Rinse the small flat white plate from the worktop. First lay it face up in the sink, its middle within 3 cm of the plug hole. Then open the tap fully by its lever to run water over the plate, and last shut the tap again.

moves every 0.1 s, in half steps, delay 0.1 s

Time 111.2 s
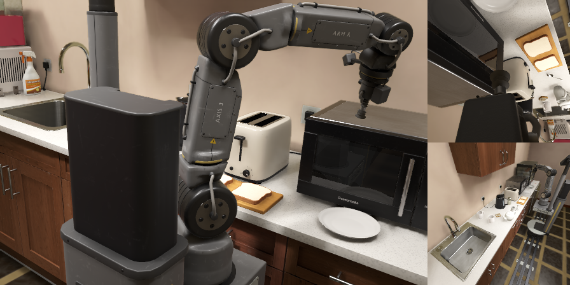C518 R591555477496597526418512444040e508512440

hold
R500508500499496492500
R502522502496488480500
R502532502494484472500
R502534502493482468500
R502534502495482468500
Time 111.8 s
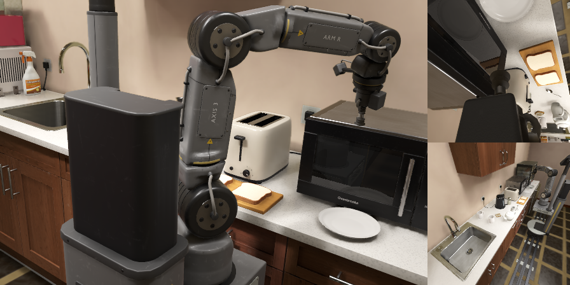C518 R591560477510597523426522436040e504512439

R502534502495482468500
R502534502493482468500
R502534502493482468500
R504534504495482468500
R502534502495484468500
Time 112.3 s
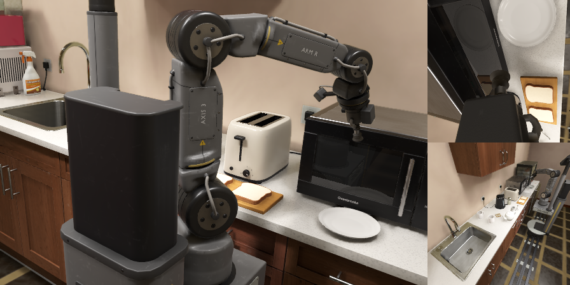C518 R592570478535591522448538423040e495512435

R502534502493484468500
R502534502493482468500
R502540502494480476500
R502544504491480487500
R506556503486480497500
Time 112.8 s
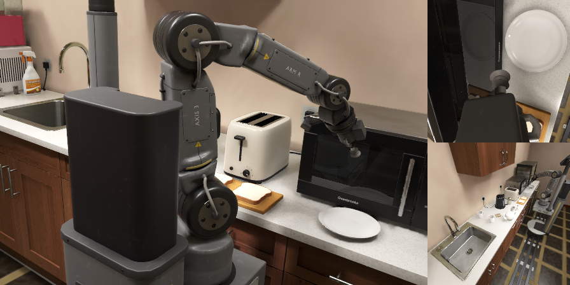C518 R592580478554581525474543414040e490513432

R506568503480476506500
R504574504479474510500
R502574502481474512500
R502572502481474510500
R502570500481476510500
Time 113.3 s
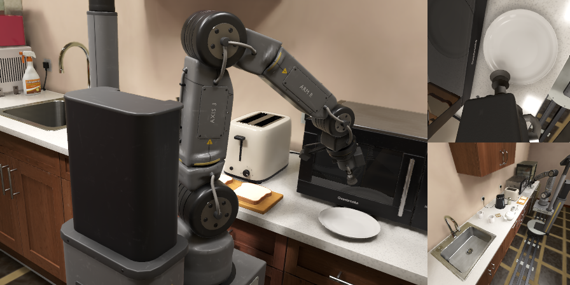C518 R594600479543588521494526404040e502512438

R500564500483478509500
R500550500487482507500
R500532500490488503500
hold
hold
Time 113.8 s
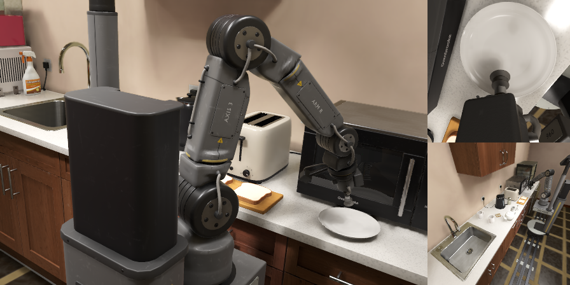C518 R594613479534593515509513401040e514513444

hold
hold
R504514502495500510460
R506530501490500523500
R508538501488500527500
R508538499488500529500
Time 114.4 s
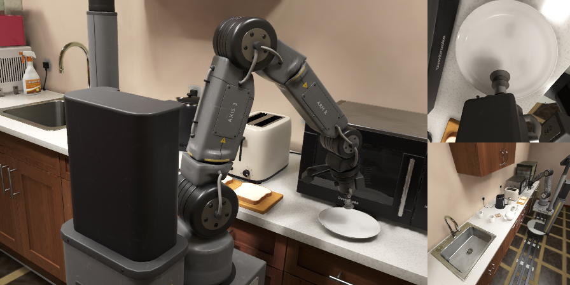C518 R595616479526596512508510401040e518514447

R508540501486500529500
R508540501488500527500
R506532500492500519500
R504524500495500510500
R500520500
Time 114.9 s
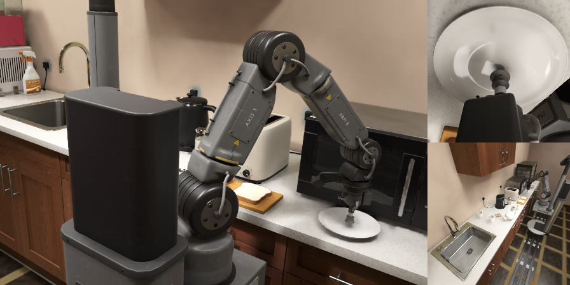C518 R597627479502600501507501400000e533521455

R500518500
R500510500
R500506500
R498496496
R495484492
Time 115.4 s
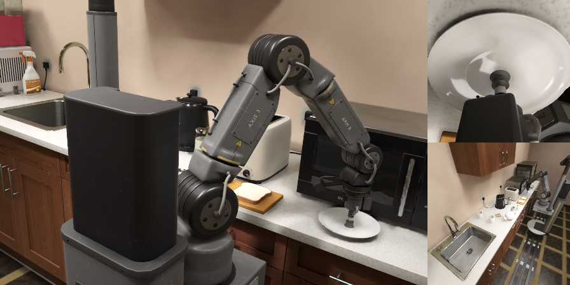C518 R597629479500600500507500400000e536522456

R486466479
R479456470
R479448470
R484438475
R491424483
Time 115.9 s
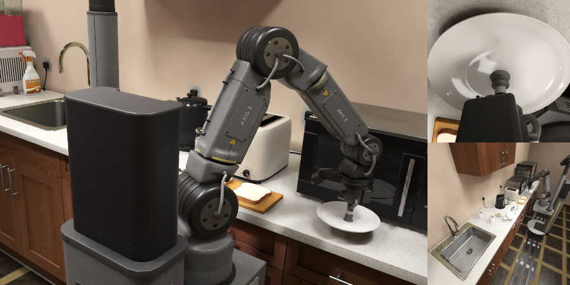C518 R593621474500600500507500400000e527517451

R495410492
R498406496
R498406496
R498406498
R500412498
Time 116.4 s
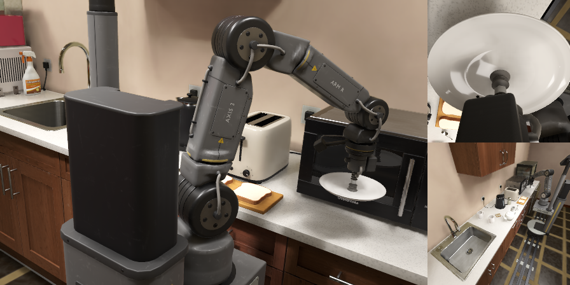C518 R591597471500600500507500400000e515513444

R500432498
R500454498
R500476500
hold
hold
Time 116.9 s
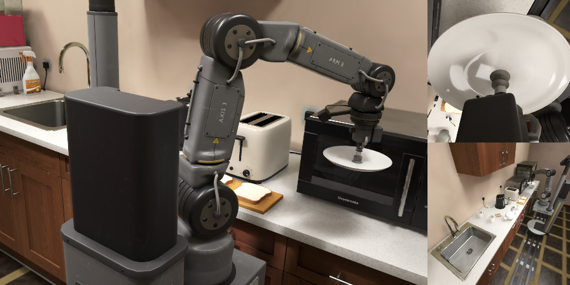C518 R591581470500600500507500400000e510512442

hold
hold
B500502500
B500506500
B500511500
B500516500
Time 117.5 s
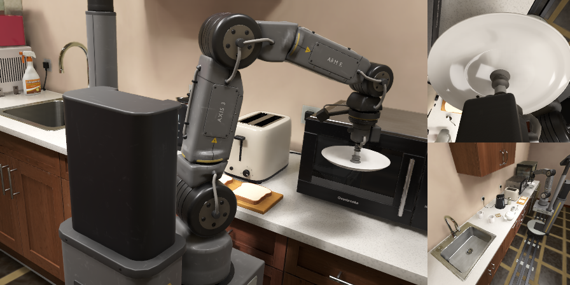C518 R589581471500600500507500400000e509512442

B500520500
B500523500
B500527500
B499532500
B499536500
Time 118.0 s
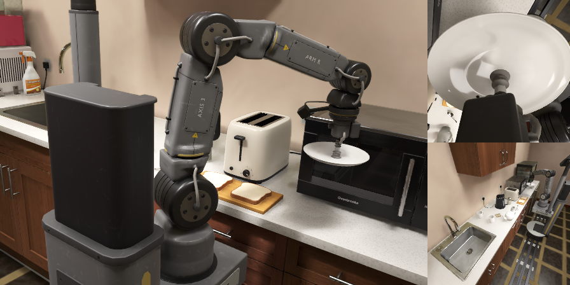C518 R579581479500600500507500400000e500512449

B500540500
B500543500
B500546500
B500550500
B499553500
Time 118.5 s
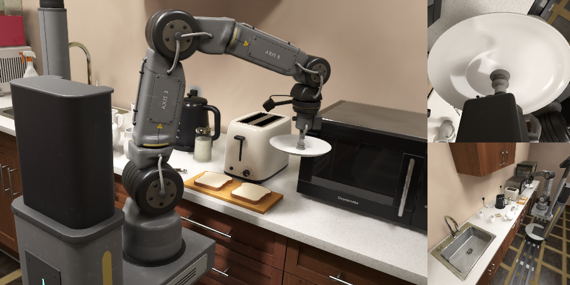C518 R559581492500600500507500400000e481512461

B499556500
B500559500
B500561501
B500563501
B499565500
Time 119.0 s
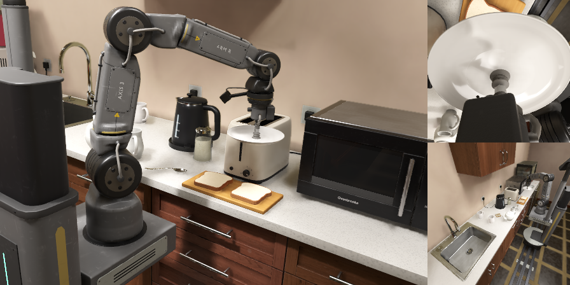C518 R531581510500600500507500400000e454513479

B499568500
B500569500
B500570500
B500571500
B499572500
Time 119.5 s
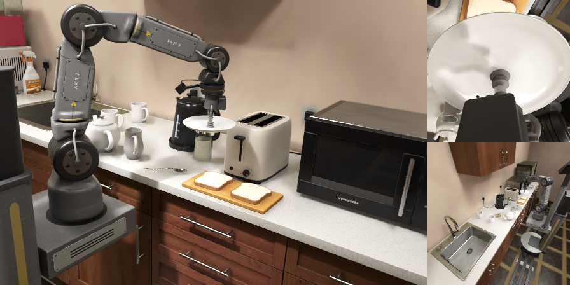C518 R499581531500600500507500400000e422512500

B499573500
B500573500
B500573500
B500573500
B499572500
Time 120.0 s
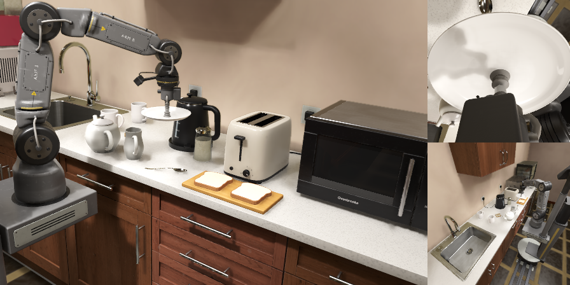C518 R465581554500600500507500400000e388512523

B499571500
B500570501
B500570501
B500569500
B499566500
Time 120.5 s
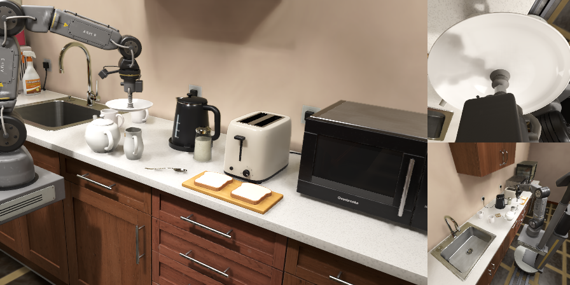C518 R432581577500600500507500400000e354513545

B499563500
B500561500
B500560500
B500557500
B500554500
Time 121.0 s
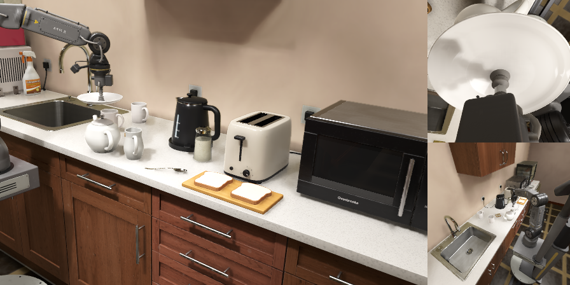C518 R402581596500600500507500400000e325512565

B500551500
B500548500
B499544500
B499540500
B501536500
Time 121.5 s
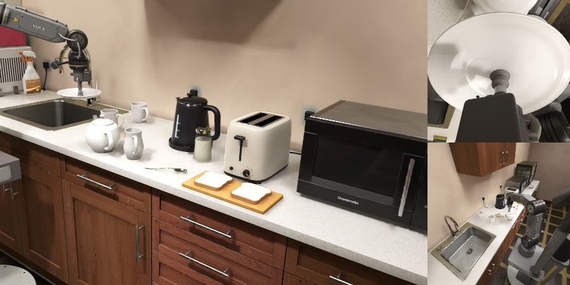C518 R380581611500600500507500400000e301512580

B500533500
B499529500
B500525500
B500521500
B500516500
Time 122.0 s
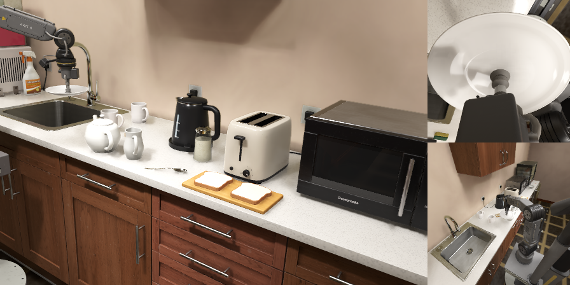C518 R366581620500600500507500400000e287512590

B500512500
B500508500
hold
hold
hold
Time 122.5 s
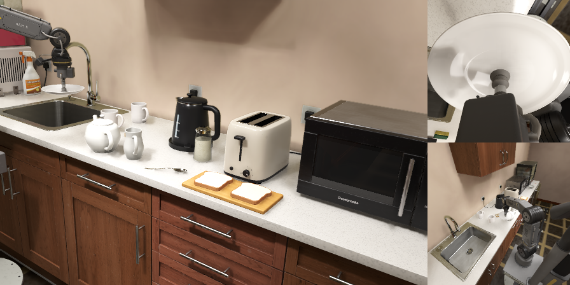C518 R362581623500600500507500400000e282512594

hold
R491500517500496500500
R483502536500492500500
R471504559500488500500
R462508575500486500500
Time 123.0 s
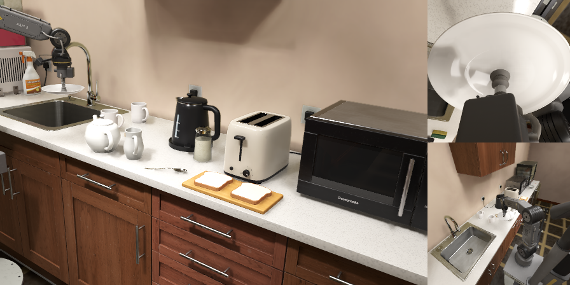C518 R360581628500600500511500401000e281512594

R457508586500484500500
R453508592500482500500
R454510594500480500500
R455510592502480500500
R455514590502482502500
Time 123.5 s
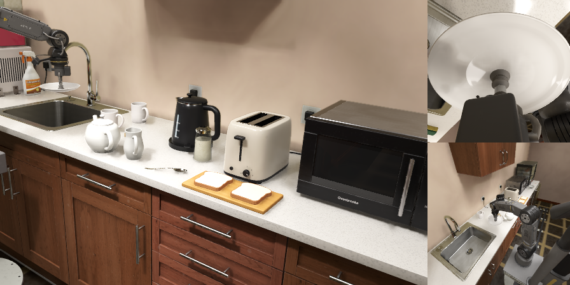C518 R347585653501600500528499404000e282513598

R455518590500482500500
R455528590500482500500
R457534586500480500500
R459542582502480500500
R461550582502482500500
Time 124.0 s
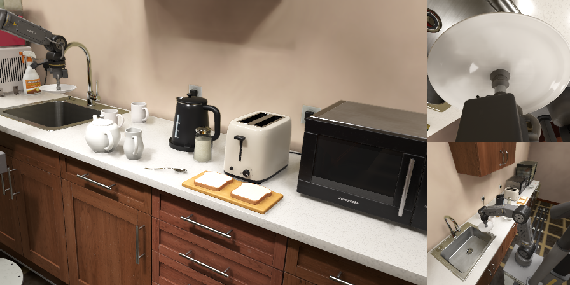C518 R335593678500600500546499411000e287515608

R462556577500482500500
R466562571500480500500
R469572563502480500500
R474580554502480500500
R481588540500480500500
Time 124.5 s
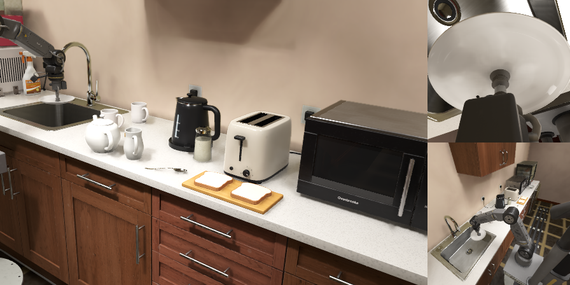C518 R325611698500600500561500421000e294522624

R488594525500480500500
R495598510500482500500
R498598504500482500500
R499598506500480500500
R497594514502482500500
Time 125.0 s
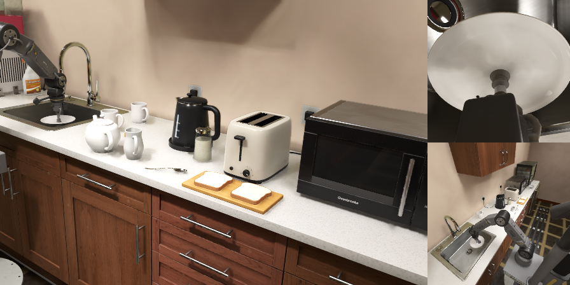C518 R322639704500600500575500434000e300533638

R491578531502488500500
R484562549500494500500
R481546564
R478534570
R476528572
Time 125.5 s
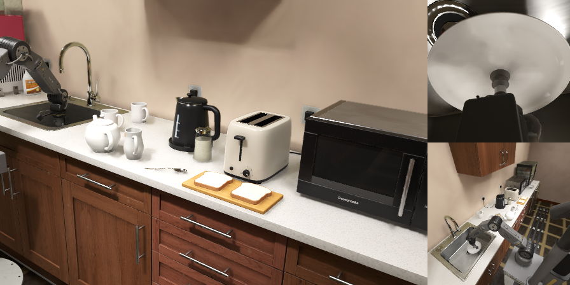C518 R319658717500600500580500440000e303549652

R477528566
R486528545
R494524525
R497512510
R498502502
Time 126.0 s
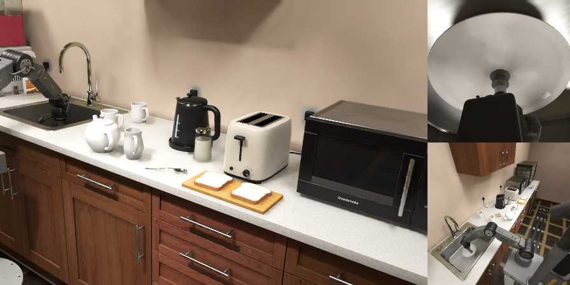C518 R314666730500600500580500440000e300563661

hold
hold
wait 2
R500502500
R500506500
R500508500
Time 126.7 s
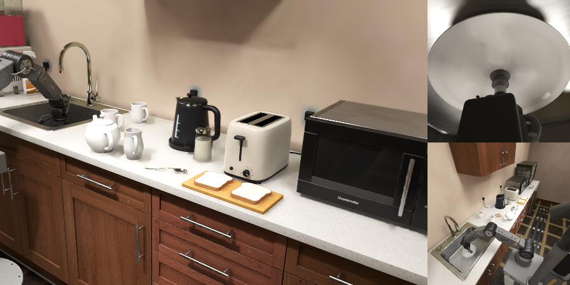C518 R314666730500600500580500440000e300564662

R500510500
R500510500
R500508500
R500498500
hold
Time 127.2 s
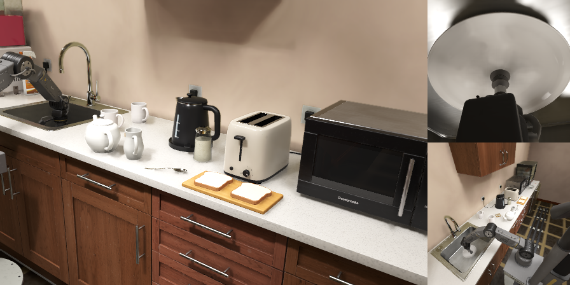C518 R314668730500600500580500440000e301565662

hold
hold
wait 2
R500500498500500500530
hold
hold
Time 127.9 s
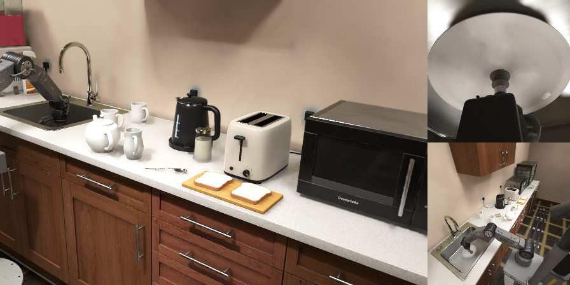C518 R314668730500600500580500440000e300565662

hold
hold
hold
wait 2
R500490500
R502474498
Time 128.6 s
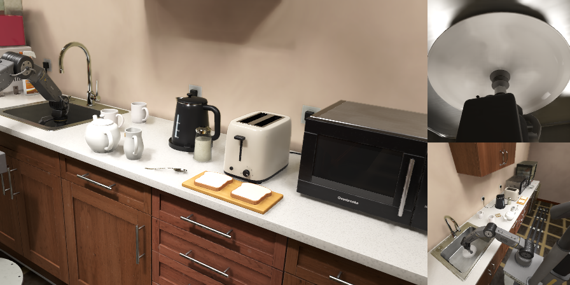C518 R314668730500600500580500440040e301565662

R513462485504496498500
R531456467508492495500
R548456450514490495500
R559460439518488495500
R561452441517486493500
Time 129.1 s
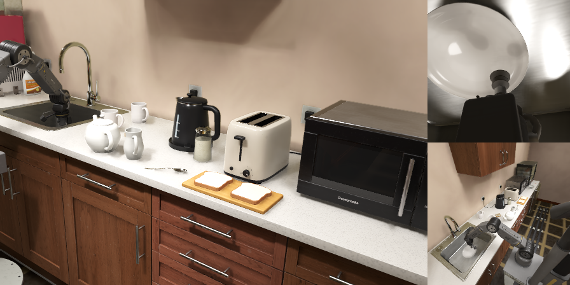C518 R322657721503600508584502445040e303553654

R560438453519486490500
R554422471521486490500
R543412490519486492500
R535408505517486493500
R531406515515486493500
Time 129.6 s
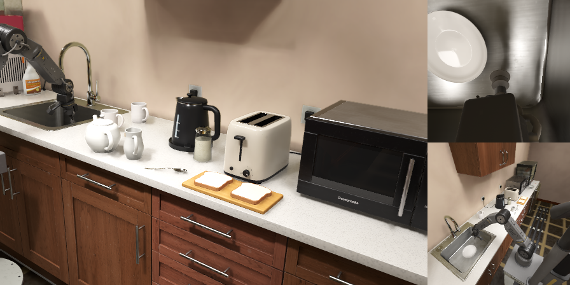C518 R337637712509596528591504458040e308536636

R528406524515488493500
R529406530517488493500
R529412540519486492500
R533424554521484492500
R534444567521484492500
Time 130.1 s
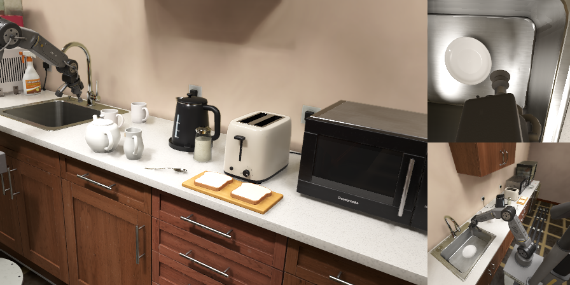C518 R345611721511589545596503471040e309530626

R534462575519486492500
R528480568515490493500
R518494551512492495500
R510498529508496497500
R505500512
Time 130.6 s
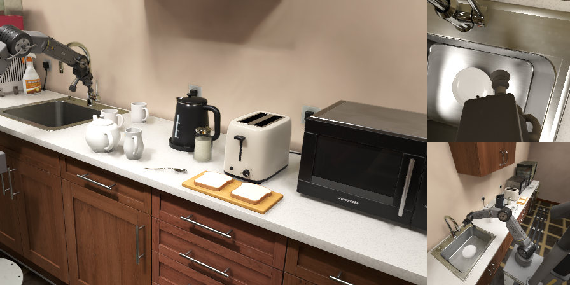C518 R353604738511580558598500482040e316537631

hold
hold
R507498517508492499500
R513496537518484499500
R520498547522480498500
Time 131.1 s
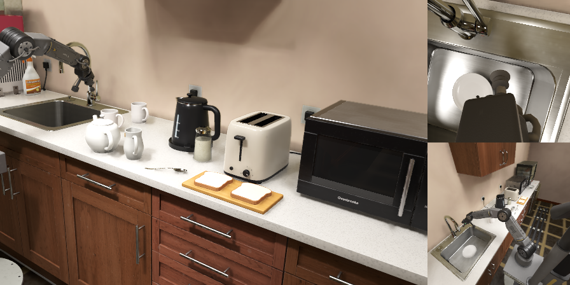C518 R354603741508577563599501486040e318540632

R520494552526478498500
R521496556528478500500
R517498555524480500500
R510500549514488499500
R504502548506496500500
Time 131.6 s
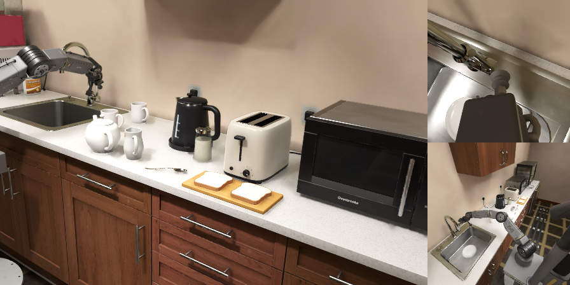C518 R359602756495561579600501505040e330557636

R500502544
R495504539
R484502521
R474500502
R473498484
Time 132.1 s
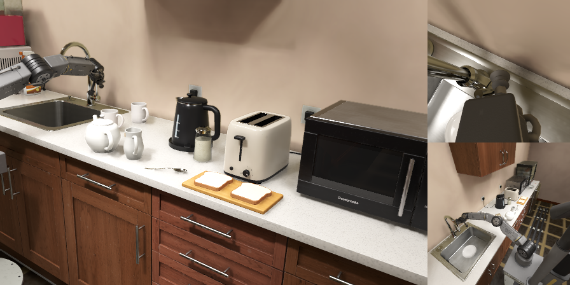C518 R357603765495560580600500506040e327566645

R474502478
R468506473
R461508471
R455514468
R456518472
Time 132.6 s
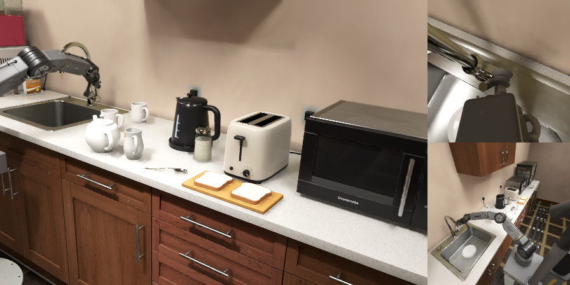C518 R354603760497559580600499505040e328558639

R454522476
R454524482
R459520489
hold
hold
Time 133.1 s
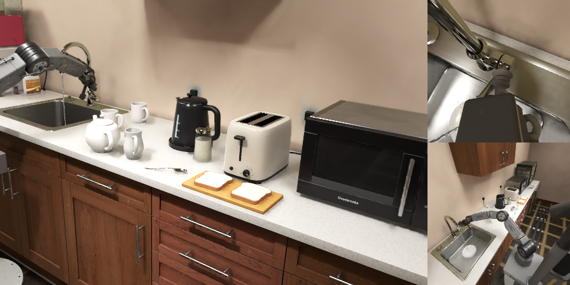C518 R351606755497559581600499504040e329553634

hold
hold
R466510499
hold
hold
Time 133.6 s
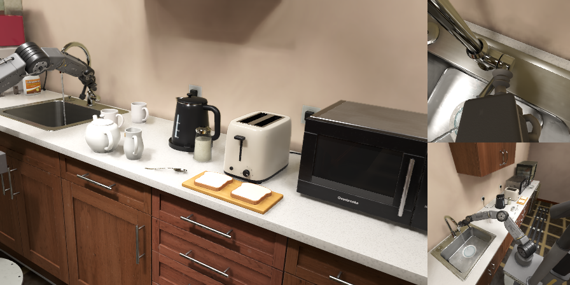C518 R351606755497559581600499504040e329553634

hold
hold
hold
hold
hold
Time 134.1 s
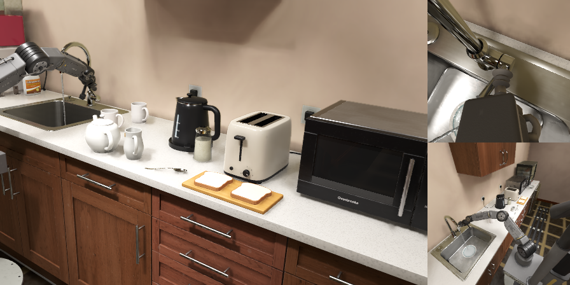C518 R351606755497559581600499504040e329553634

hold
hold
R484500505
R502492506
R517494491
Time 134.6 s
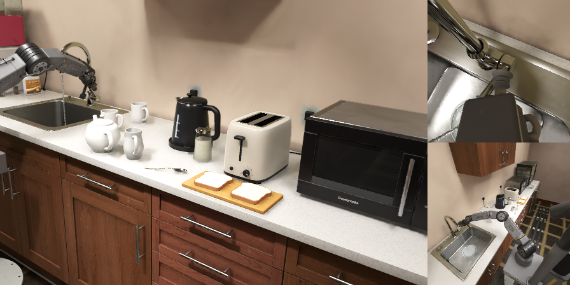C518 R350605756495560580600500506040e329554634

R531508467
R509522457
R479528460
R464524479
R458518501
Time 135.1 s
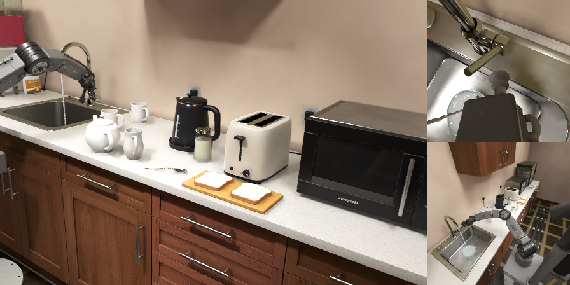C518 R351610747495560580600500506040e333552628

R463506517
R474492524
R492484529
R504478528
R512476529
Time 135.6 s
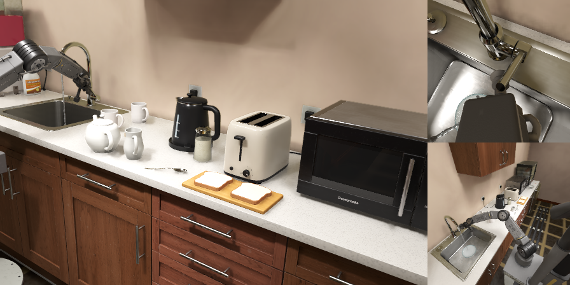C518 R344609753495560580600500506040e329551632

R515474531
R519470537
R523468540
R525478538
R525484536
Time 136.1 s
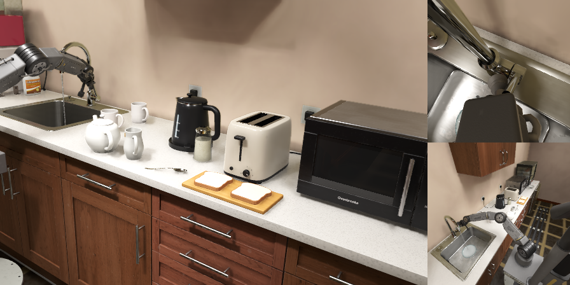C518 R347604761495560580600501506040e327555638

R527488534
R524492528
R519494516
hold
hold
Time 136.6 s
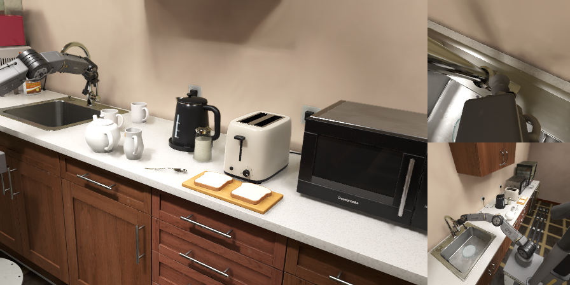C518 R350603766495560580600500506040e325562645

hold
hold
hold
hold
hold
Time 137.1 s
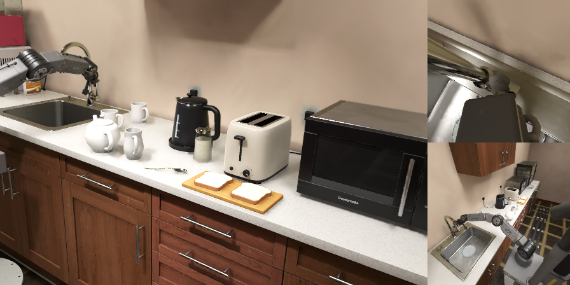C518 R350603767496560580600500506040e325561645

hold
hold
hold
hold
hold
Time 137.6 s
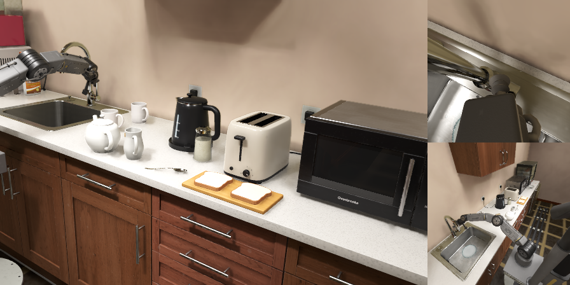C518 R350603767496560580600500506040e325561645

R500494494498500500500
R488492481496502500500
R477492468492504501500
R478490454492506501500
R488484433492510501500
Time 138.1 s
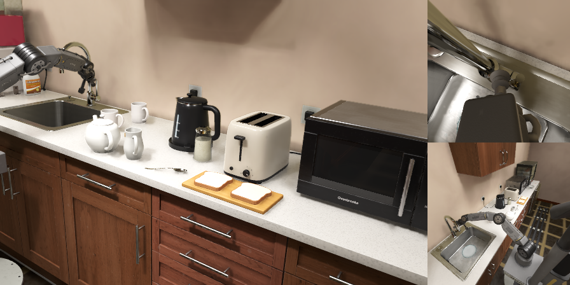C518 R347601761498562578600500502040e324555641

R495478418490512501500
R497472412490512501500e482430433
R497472410490512501500e476434432
R496472408490512501500e465436435
R496472408490512501500
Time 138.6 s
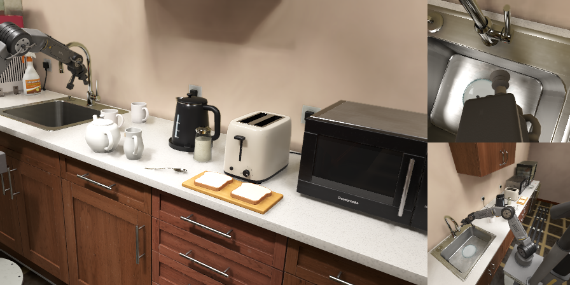C518 R345594738507568573600500490040e318535624

R499474414490512503500
R498476422490510503500
R497480440492508501500
R499486460494506500500
R501496482
